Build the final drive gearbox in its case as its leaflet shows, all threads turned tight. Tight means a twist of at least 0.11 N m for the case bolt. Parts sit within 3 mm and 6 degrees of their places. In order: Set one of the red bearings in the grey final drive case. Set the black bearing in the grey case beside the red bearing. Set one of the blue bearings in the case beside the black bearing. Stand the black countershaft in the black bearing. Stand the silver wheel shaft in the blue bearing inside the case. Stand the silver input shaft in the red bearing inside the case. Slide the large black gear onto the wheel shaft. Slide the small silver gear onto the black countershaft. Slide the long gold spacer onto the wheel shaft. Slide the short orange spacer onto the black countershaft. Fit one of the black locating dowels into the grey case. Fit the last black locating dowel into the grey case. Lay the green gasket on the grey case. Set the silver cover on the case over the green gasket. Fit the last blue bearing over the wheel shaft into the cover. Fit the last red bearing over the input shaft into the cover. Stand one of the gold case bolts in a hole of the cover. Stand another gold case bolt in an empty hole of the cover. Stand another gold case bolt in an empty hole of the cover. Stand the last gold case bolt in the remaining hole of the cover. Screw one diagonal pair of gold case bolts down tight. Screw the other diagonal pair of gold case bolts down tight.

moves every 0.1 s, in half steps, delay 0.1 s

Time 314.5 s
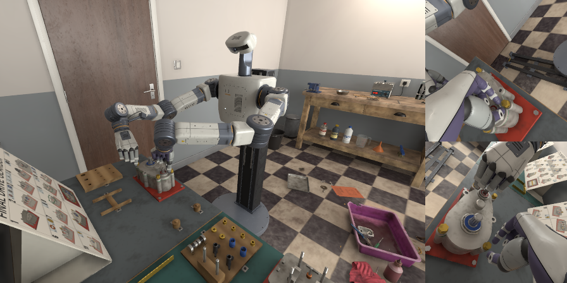C524 R416609435500600500557500418007t515531624i515562625m507544574r490540566l479539560e434578525 L455609423500600500540500408003t515466623i516440624m506456573r490460565l479461559e540566418

R533498498 L532500493t500502501i500498501m500500501r500500501l500500501
R541498518 L544500511e547504477
R532500534 L541502528l500500501e544500479
R520500538498498499500t508505500 L530504535l501500500e530506489
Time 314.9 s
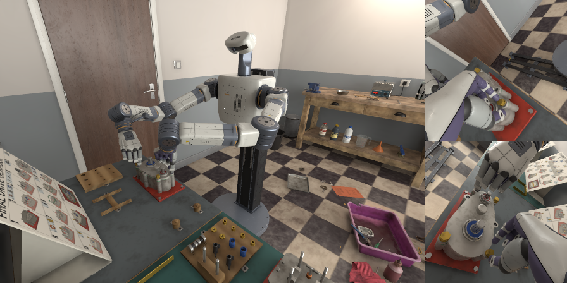C524 R421610436500600500557500418012t509526625i515562625m507544574r490540566l479539560e434581526 L460609423500600500540500408008t515468624i515433627m506456574r490460566l478461560e544566415

R495498528t506506499 L501500527i500503499e497504501
R470502516t502501500e487490513 L475502519
R455504496t499500500 L456504504
R456502479 L454502490
